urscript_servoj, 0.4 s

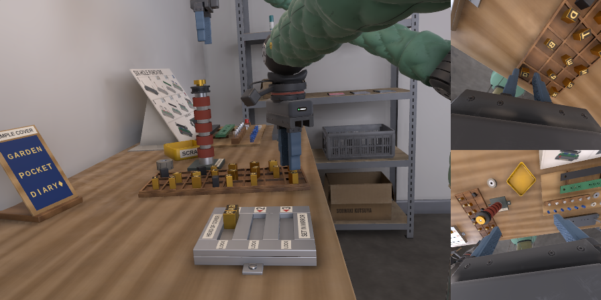R joints 129 42 -105 92 -62 100 -131, 766 -232 330, 0 0 -100, 0 -100 0, 110. L joints 113 47 -104 130 103 -82 -77, 568 126 54, 1 0 -100, 37 -93 0, 29. Torso joints 480. Camera 610 861 234, 11 -97 -20, -99 -10 -7
servoj([2.2459, 0.7330, -1.8391, 1.6093, -1.0777, 1.7457, -2.2884]) # right
rq_move(0) # right
servoj([1.9732, 0.8117, -1.8211, 2.2700, 1.7975, -1.4289, -1.3489]) # left
rq_move(188) # left
set_torso([0.480])

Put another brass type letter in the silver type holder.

servoj([1.9445, 0.8119, -1.8351, 2.2777, 1.7599, -1.4129, -1.3310]) # left
